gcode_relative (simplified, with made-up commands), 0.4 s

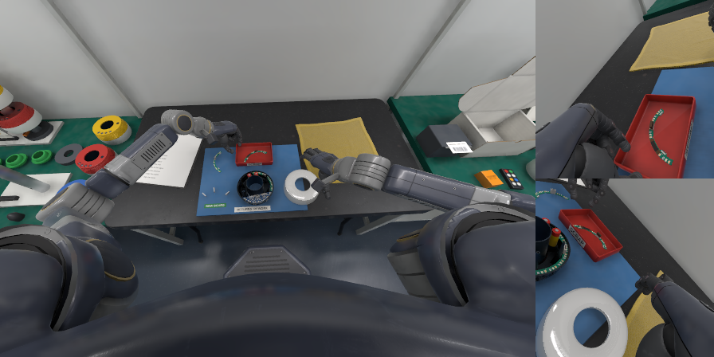R 381 -177 825, 0 1 -100, 94 34 0, 96, tips 15 -37 106, 21 130 107, 4 130 108, -13 131 104, -30 123 86. L 542 99 811, -7 -20 -98, -71 70 -10, 17, tips 15 -23 125, 15 -65 126, 6 -44 74, -10 -40 66, -21 -39 60. Base. Head -3 62. Camera 97 -3 1369, 47 -2 -88, -5 -100 0

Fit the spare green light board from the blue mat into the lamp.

T2 G91 G1 X-4.3 Y34.4 Z0.0 A-1.6 B2.0 C15.3 S0.0
T2 M100 (thumb) 1.1 -10.4 -4.0
T2 M100 (index) 1.5 10.8 -4.0
T2 M100 (middle) 0.0 0.0 -1.1
T2 M100 (little) -0.1 0.0 -1.0
